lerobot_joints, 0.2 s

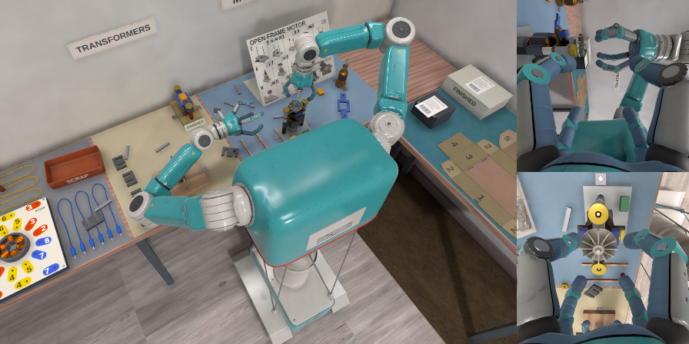R joints 107 65 -82 119 -68 84 116, 382 -181 198, 0 1 -100, -75 66 0, 61, tips 0 -38 124, 37 0 123, 0 37 123, -37 0 123. L joints 40 45 -40 126 -77 25 8, 372 5 204, 8 -100 -1, 70 5 71, 76, tips 0 44 123, 45 0 123, 0 -45 123, -45 0 123. Torso joints 367. Base. Camera -368 390 1128, 47 -26 -84, -46 -89 1
{"right_j1.pos": 107.3, "right_j2.pos": 64.6, "right_j3.pos": -81.9, "right_j4.pos": 118.9, "right_j5.pos": -67.9, "right_j6.pos": 84.3, "right_j7.pos": 116.2, "right_grip.pos": 49, "right_thumb_x.pos": 0.0, "right_thumb_y.pos": -37.6, "right_thumb_z.pos": 123.5, "right_index_x.pos": 37.2, "right_index_y.pos": 0.0, "right_index_z.pos": 123.0, "right_middle_x.pos": 0.0, "right_middle_y.pos": 37.2, "right_middle_z.pos": 123.0, "right_ring_x.pos": -37.2, "right_ring_y.pos": 0.0, "right_ring_z.pos": 123.0, "left_j1.pos": 39.8, "left_j2.pos": 45.5, "left_j3.pos": -40.3, "left_j4.pos": 125.7, "left_j5.pos": -76.9, "left_j6.pos": 25.3, "left_j7.pos": 8.0, "left_grip.pos": 60, "left_thumb_x.pos": 0.0, "left_thumb_y.pos": 44.4, "left_thumb_z.pos": 123.1, "left_index_x.pos": 44.5, "left_index_y.pos": 0.0, "left_index_z.pos": 123.1, "left_middle_x.pos": 0.0, "left_middle_y.pos": -44.5, "left_middle_z.pos": 123.1, "left_ring_x.pos": -44.5, "left_ring_y.pos": 0.0, "left_ring_z.pos": 123.1, "t1.pos": 367.1, "forward.pos": 0.0, "left.pos": 0.0, "turn_left.pos": 0.0}

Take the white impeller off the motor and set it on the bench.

{"right_j1.pos": 106.2, "right_j2.pos": 63.4, "right_j3.pos": -82.7, "right_j4.pos": 118.0, "right_j5.pos": -69.2, "right_j6.pos": 83.7, "right_j7.pos": 116.0, "right_grip.pos": 40, "right_thumb_x.pos": 0.0, "right_thumb_y.pos": -32.6, "right_thumb_z.pos": 122.5, "right_index_x.pos": 30.2, "right_index_y.pos": 0.0, "right_index_z.pos": 122.0, "right_middle_x.pos": 0.0, "right_middle_y.pos": 30.2, "right_middle_z.pos": 122.0, "right_ring_x.pos": -30.2, "right_ring_y.pos": 0.0, "right_ring_z.pos": 122.0, "left_j1.pos": 39.8, "left_j2.pos": 45.6, "left_j3.pos": -40.4, "left_j4.pos": 125.8, "left_j5.pos": -76.9, "left_j6.pos": 25.2, "left_j7.pos": 8.2, "left_grip.pos": 60, "left_thumb_x.pos": 0.0, "left_thumb_y.pos": 45.2, "left_thumb_z.pos": 123.0, "left_index_x.pos": 44.9, "left_index_y.pos": 0.0, "left_index_z.pos": 123.2, "left_middle_x.pos": 0.0, "left_middle_y.pos": -44.9, "left_middle_z.pos": 123.2, "left_ring_x.pos": -44.9, "left_ring_y.pos": 0.0, "left_ring_z.pos": 123.2, "t1.pos": 367.1, "forward.pos": 0.0, "left.pos": 0.0, "turn_left.pos": 0.0}
